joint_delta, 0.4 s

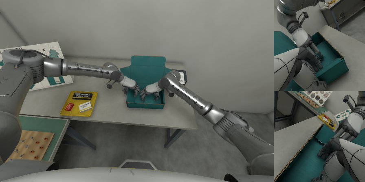R joints 33 27 -44 94 67 -69 -43, 573 -58 18, 1 0 -100, -1 100 0, 65, tips 12 11 134, 25 91 135, 7 92 135, -11 92 131. L joints 67 44 -91 96 99 -32 -38, 587 74 46, -1 0 -100, 0 100 0, 35, tips 14 -25 134, 25 -76 135, 6 -77 135, -11 -74 131. Torso joints 818. Base. Head 3 53. Camera 128 5 708, 59 3 -80, 6 -100 0

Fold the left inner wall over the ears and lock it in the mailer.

R498498499491503503493501t500500500i500500500m500501500r500500499 L500495492491491492497465t503464487i498521494m500513496r500503500 B500500500 E501500
